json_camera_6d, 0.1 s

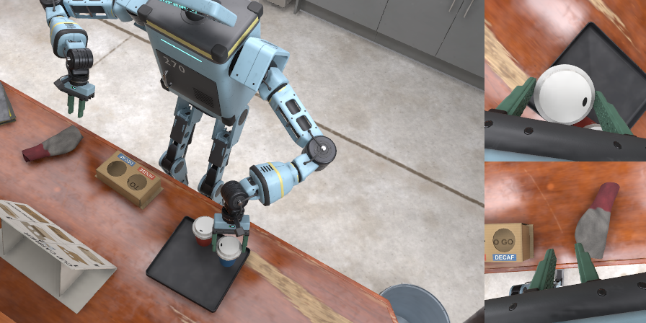R -599 -178 1890, -24 82 52, -91 -37 17, 30. L -43 280 1709, -9 85 52, -99 -6 -9, 85. Base. Camera 1676, 9 -59 -80
{"right": {"position": [-0.599, -0.178, 1.890], "rotation": [-0.337, 0.436, -0.835, -0.911, -0.374, 0.172], "gripper": 0.030}, "left": {"position": [-0.043, 0.280, 1.709], "rotation": [0.046, 0.525, -0.850, -0.994, -0.057, -0.088], "gripper": 0.085}, "base": [0.000, 0.000, 0.000]}

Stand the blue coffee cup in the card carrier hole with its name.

{"right": {"position": [-0.599, -0.178, 1.890], "rotation": [-0.337, 0.436, -0.834, -0.911, -0.374, 0.173], "gripper": 0.030}, "left": {"position": [-0.064, 0.264, 1.683], "rotation": [0.022, 0.524, -0.852, -0.994, -0.078, -0.073], "gripper": 0.070}, "base": [0.000, 0.000, 0.000]}
